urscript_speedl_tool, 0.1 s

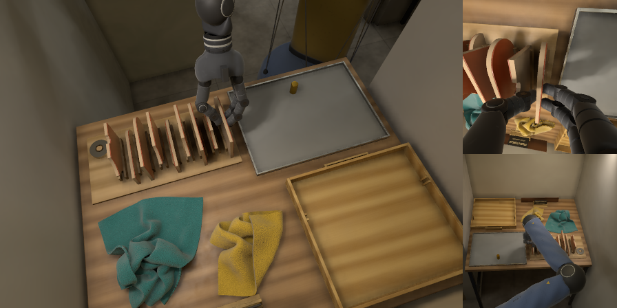R -41 618 404, 1 92 -38, 95 10 28, 4, tips 0 -14 176, 15 13 178, -15 12 178. Base. Camera 711, -3 90 43, 100 3 0

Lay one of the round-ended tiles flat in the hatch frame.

speedl(in_tool([0.002, 0.003, -0.002, 0.00, 0.00, 0.00]), a=5)
rq_move(255)
set_thumb([0.000, 0.000, 0.000])
set_index([0.000, 0.000, 0.000])
set_middle([0.000, 0.000, 0.000])
set_base([0.000, 0.000, 0.00])
